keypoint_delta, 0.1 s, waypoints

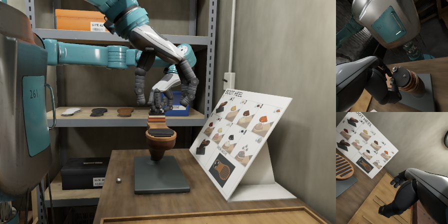R -9 47 484, 0 100 0, 99 0 14, 69, tips 15 5 124, 21 89 126, 4 89 125. L -20 130 817, 0 100 0, 64 0 77, 15, tips 17 -25 107, 17 -66 108, 7 -44 67. Base. Camera 314, 0 15 99, 100 -2 0

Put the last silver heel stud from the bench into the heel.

R500500501496500497504500501t501500500i500500500m500499500 L500500500497501497503501504t501499499i500499500m500501505 B500500500
